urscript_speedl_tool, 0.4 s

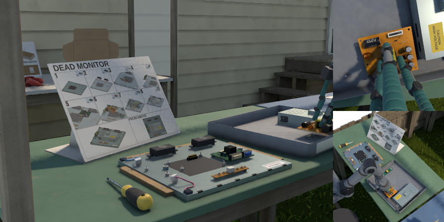R 516 299 1312, -24 93 26, 31 -18 93, 34. Base. Camera 362, 0 20 98, 100 0 0

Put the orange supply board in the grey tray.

speedl(in_tool([-0.018, -0.014, 0.064, 0.00, 0.00, 0.00]), a=5)
rq_move(213)
set_base([0.000, 0.000, 0.000])
